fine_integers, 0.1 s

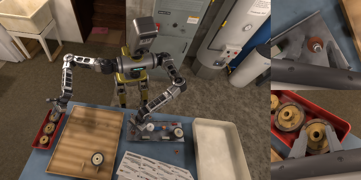R 260 -650 46, 31 -64 -71, -90 -44 0, 38. L 497 -118 32, 23 -36 -90, -84 -54 0, 48. Base. Camera 776 -221 1014, -53 17 -83, 23 97 5
25989,-64984,4567,21850,-13699,9085,3840,49666,-11836,3210,25266,-13777,5685,4765,0,0,0

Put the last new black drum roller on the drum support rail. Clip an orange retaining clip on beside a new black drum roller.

25989,-64985,5367,21849,-13696,9088,3840,49666,-11837,4110,25268,-13775,5681,4765,-3,4,-1
